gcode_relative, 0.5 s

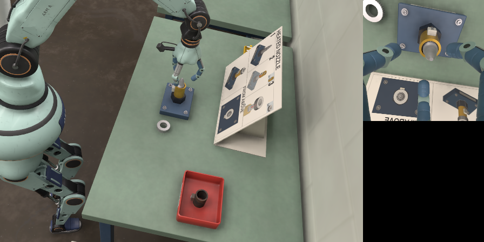R 486 -30 156, -1 -1 -100, 69 72 -1, 64, tips 0 -40 146, 35 20 146, -34 20 146. Base. Camera 140 -859 1018, 27 57 -78, 96 -24 15

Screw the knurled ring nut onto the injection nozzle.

G91 G1 X-59.5 Y-84.0 Z-36.1 A0.4 B-0.3 C30.2 S64.6
